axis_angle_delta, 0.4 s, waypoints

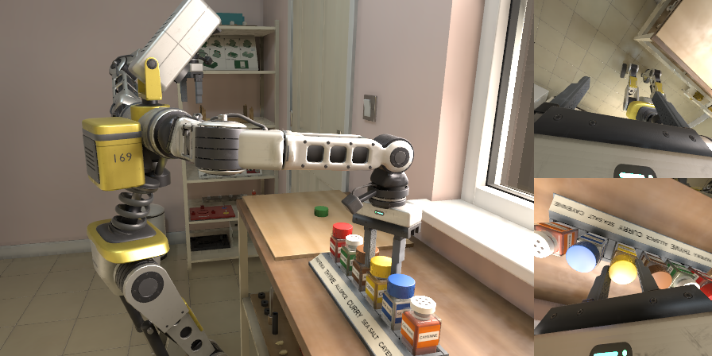R 229 -645 108, 0 -1 -100, -16 99 -1, 43. L 280 260 360, 0 0 -100, 0 -100 0, 110. Base. Camera -339 -1083 452, 56 79 -25, 82 -58 0

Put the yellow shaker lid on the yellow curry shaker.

right position: 0.0 0.1 -0.2; rotation: 0.01 0.00 -1.00 50.9; gripper: 3.3
left position: 0.0 0.0 0.0
base: 0.0 0.0 0.0
